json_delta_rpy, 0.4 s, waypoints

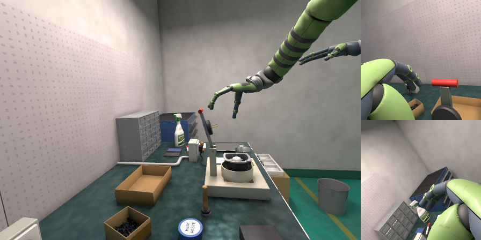R 459 -52 542, 54 77 -34, 84 -54 10, 118, tips 15 -28 141, 23 110 144, 6 110 144. L 647 305 348, 40 35 -85, -9 -90 -42, 118, tips 15 27 141, 23 -110 144, 6 -110 144. Camera 146 852 434, 83 -54 -16, -55 -83 -6

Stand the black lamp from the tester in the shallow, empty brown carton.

{"right": {"position": {"x": 0.1, "y": -0.3, "z": 0.0}, "rotation": {"roll": 0.0, "pitch": -0.1, "yaw": 0.0}}, "left": {"position": {"x": -40.2, "y": -41.4, "z": -82.4}, "rotation": {"roll": -10.9, "pitch": -10.4, "yaw": 24.8}, "thumb": {"thumb_x": -0.2, "thumb_y": 0.3, "thumb_z": -0.6}, "index": {"index_x": 0.0, "index_y": -0.2, "index_z": -0.1}, "middle": {"middle_x": 0.0, "middle_y": -0.2, "middle_z": 0.0}}}
